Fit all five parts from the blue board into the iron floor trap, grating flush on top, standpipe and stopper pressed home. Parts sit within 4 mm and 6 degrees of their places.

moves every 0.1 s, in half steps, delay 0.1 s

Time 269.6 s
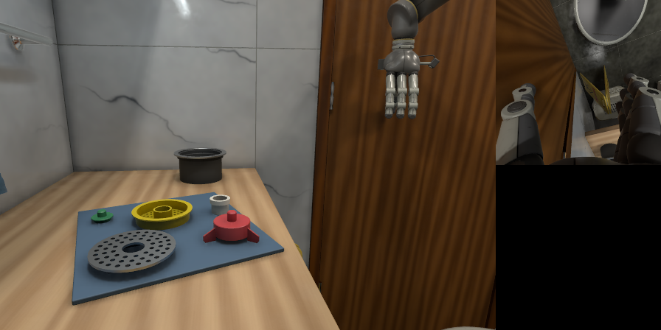C513 R617513500500600500471500404152t500408676i530590678m500590678r470590678e673408427

hold
B500500502
B500500508
B500500517
B500500525
B500500533
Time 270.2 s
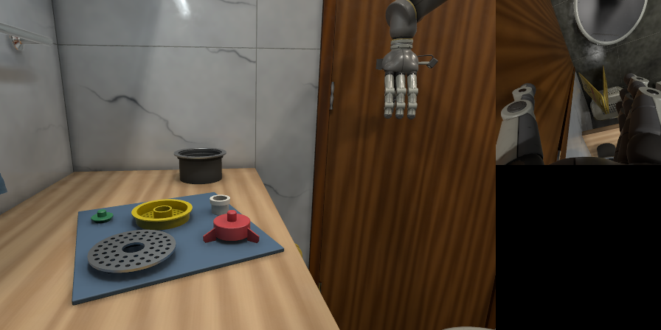C513 R614513498500600500475500403152t500408676i530590678m500590678r470590678e672408427

R498500499 B500500540
B500500547
B500500553
B500500559
B500500565
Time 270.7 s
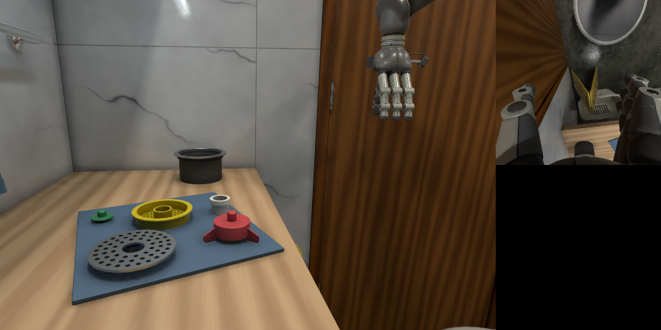C513 R601513483500600500492500400152t500408676i530590678m500590678r470590678e671408423

B500500570
B500500574
B500500577
R500500497 B500500580
B500500581
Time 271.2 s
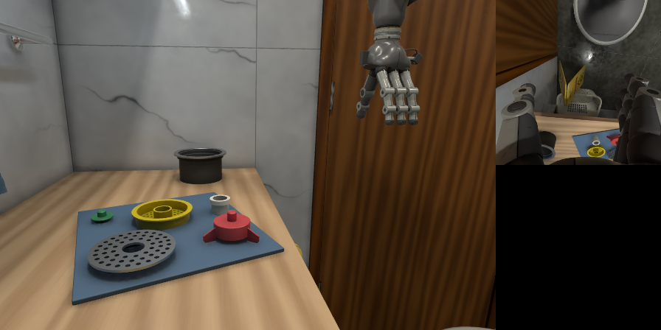C513 R585513454500600500520500402152t500408676i530590678m500590678r470590678e669408417

B500500582
B500500582
B500500581
B500500580
B500500578
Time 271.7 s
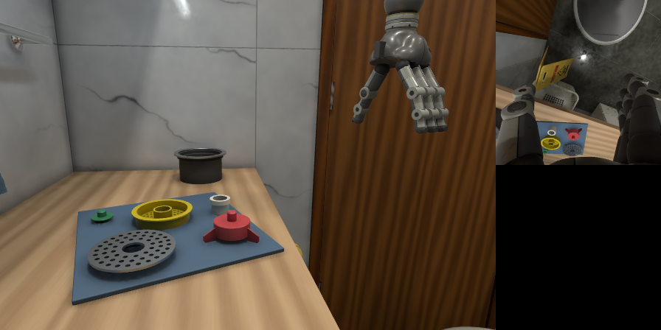C513 R578513419500600500549500413152t500408676i530590678m500590678r470590678e670408409

B500500574
B500500570
R499500502 B500500566
B500500561
B500500554
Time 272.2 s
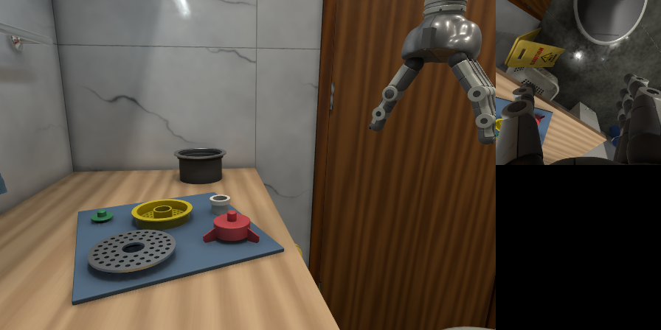C513 R581513388500600500570500429152t500408676i530590678m500590678r470590678e672408403

B500500548
B500500541
R500500503 B500500534
B500500526
B500500518
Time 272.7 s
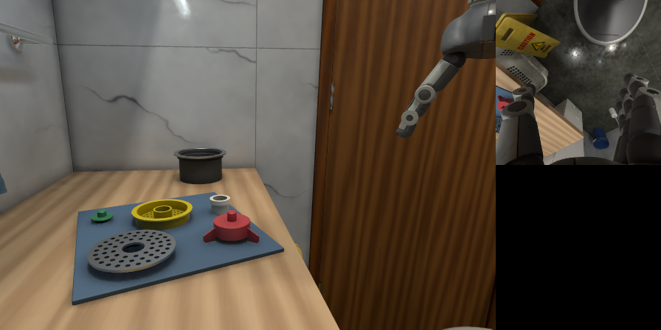C513 R587513370500600500581500441152t500408676i530590678m500590678r470590678e674408399

R499500502 B500500509
B501500502
B507500495
B515500489
B523500484
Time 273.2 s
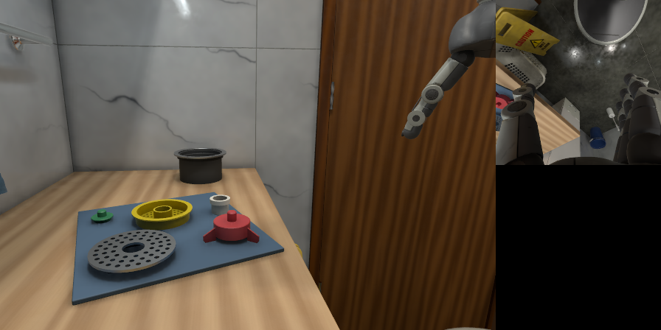C513 R587513367500600500582500443152t500408676i530590678m500590678r470590678e674408398

B531499479
B538499473
R498500499 B545499470
B551498467
B556498462
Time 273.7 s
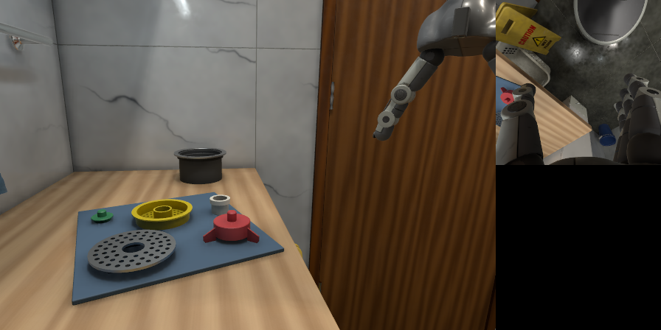C513 R571513362500600500576500435152t500408676i530590678m500590678r470590678e662408385

B561498460
B565497457
B567497454
R499500502 B569497455
B570497455
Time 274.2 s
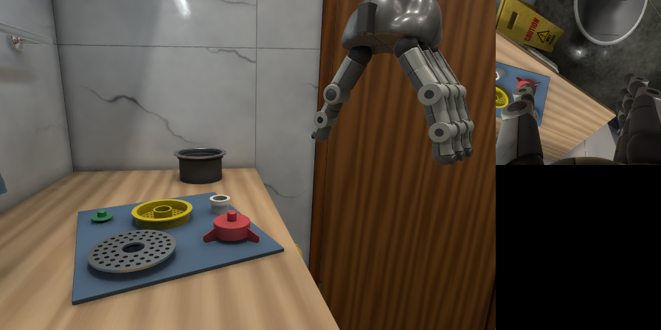C513 R542513355500600500564500424152t500408676i530590678m500590678r470590678e637408364

B570497454
B569497454
B567497455
B563497458
B559497461
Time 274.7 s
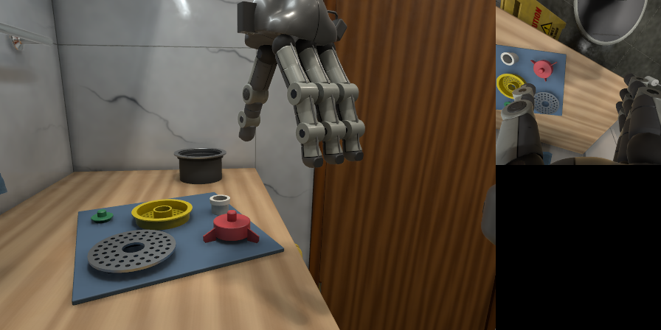C513 R509513354500600500550500413152t500408676i530590678m500590678r470590678e604408346

B555498464
B550498469
R500500500 B543498472
B536499476
B529499482
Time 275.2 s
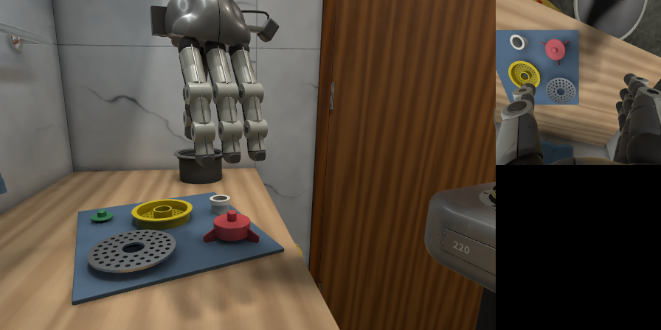C513 R486513357500600500538500408152t500408676i530590678m500590678r470590678e578408336

B521499486
B513499492
R503498500 B505499497
hold
hold
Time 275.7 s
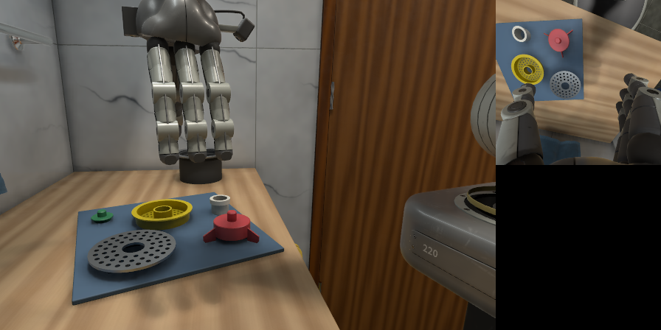C513 R479513357500600500535500406152t500408676i530590678m500590678r470590678e568408333

hold
hold
hold
hold
hold
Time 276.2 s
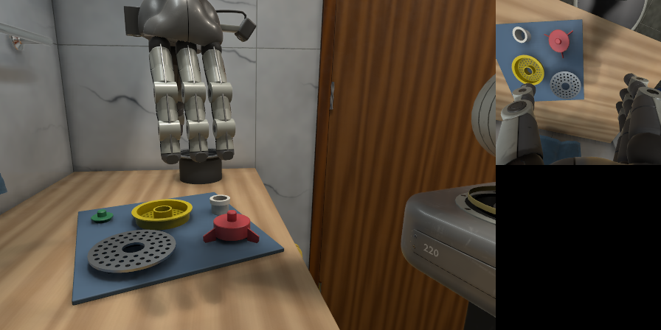C513 R480513358500600500535500406152t500408676i530590678m500590678r470590678e568408333

hold
Ri500502499r500502499 B500500500
Ri500511495r500511495
Ri500517491r500517491
Ri500523487r500523487
Ri500521487r500521487
Ri500518487r500518487
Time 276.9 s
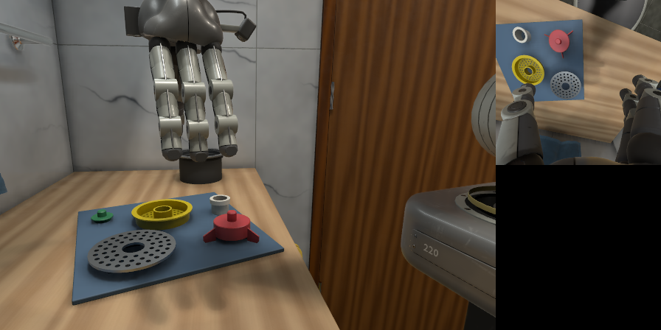C513 R480513358500600500535500406152t500408676i530606670m500590678r470606670e568408333

Ri500511491r500511491
hold
Ri500504496r500504496
R502502511500502500500t500509500i500503497m500492500r500503497
R504508528500508500500t500512500m500488500
R507512545500514500500t500511500m500489500
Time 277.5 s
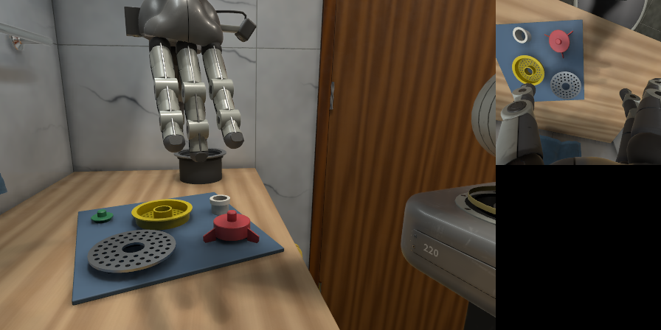C513 R480513358500600500534500406152t500409676i530621660m500588678r470622660e568408333

R507514550499516502500t500509499m500490499
R508516553500516503500t500508499m500489499
R509516554502518501500t500507500m500489500
R509514554502520501500t500506500m500488500
R508514556500520503500t500507500m500488500
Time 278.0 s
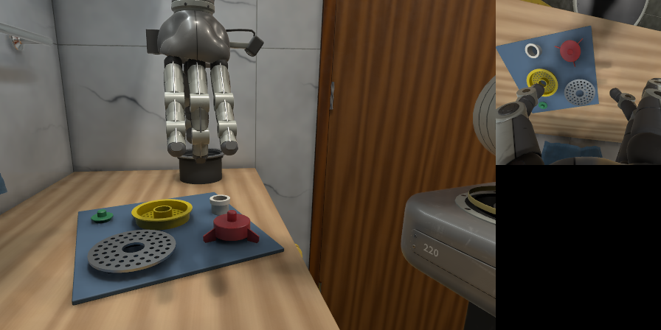C513 R482517372499600500520500402121t500425676i530621660m500569678r470621660e565408336

R507514555500520503500t500507500m500488500
R507514555500522500500t500508499m500488500
R508516553500522500500t500508499m500488500
R509516554502522501500t500509500m500488500
R509516554500522503500t500509500m500488500
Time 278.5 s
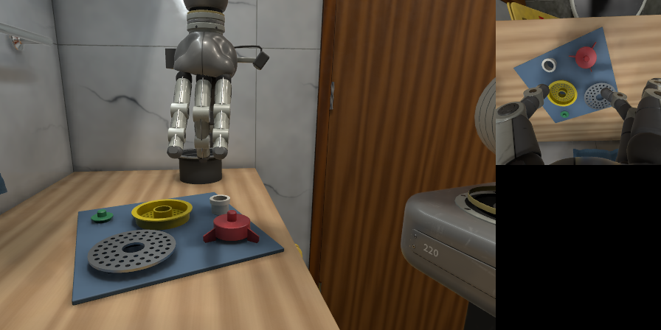C513 R484521387498600500500500400093t500435676i530621660m500551678r470621660e560410339

R508516553500522503500t500510500m500488500
R506522552502522501500t500510500m500488500
R507528548502520501500t500510500m500488500
R506536542502520501500t500512500m500494500
R505542536502520501500t500512500m500495500
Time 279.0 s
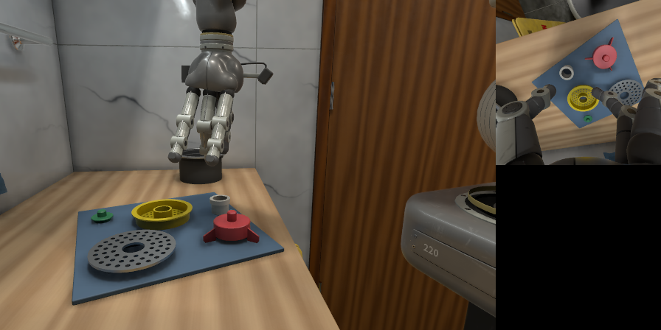C513 R486527401497600501479500402062t500448676i530621660m500533678r470621660e555412345

R505548526500518503500t500512500m500496500
R504552518500516503500t500512500
R503552510502516501500t500512500m500498500
R500546503502514501500t500502499m500496499
R500532500502510501500t500507498i500501499m500486496r500501499
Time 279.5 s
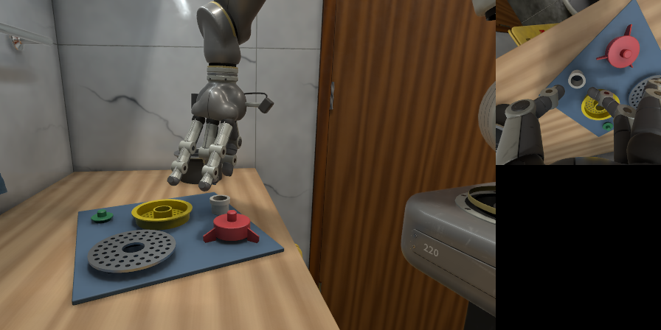C513 R487540408496600502462500407040t500464676i530621660m500527678r470621660e547415350

Rt500502500i500504496m500499500r500504496
Rt500508499i500502498m500493498r500502498
Rt500501501i500505496m500508502r500505496
Rt500504501m500504502
Rt500501500i500504496m500501501r500504496
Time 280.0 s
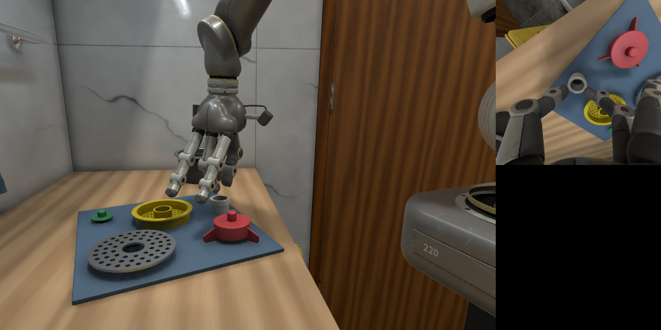C513 R487544408495600502458500409026t500471675i530620661m500520676r470620661e545416351

Rt500502500i500503497m500501500r500503497
Ri500504496m500501500r500504496
Ri500503497r500503497
hold
Ri500503497r500503497
R498506499i500503497r500503497
R498518499
R498524499i500503497r500503497
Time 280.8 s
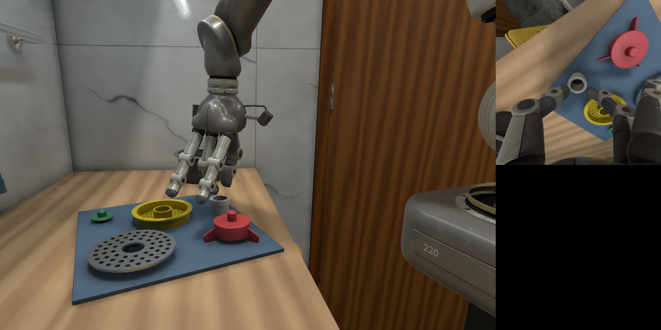C513 R487545408495600502458500409029t500472676i530619662m500525678r470619662e545416351

R498520499i500503497r500503497
R500510497499500502500i500503497r500506494
Ri500503497r500507494
R500500500
Ri500505496r500504497
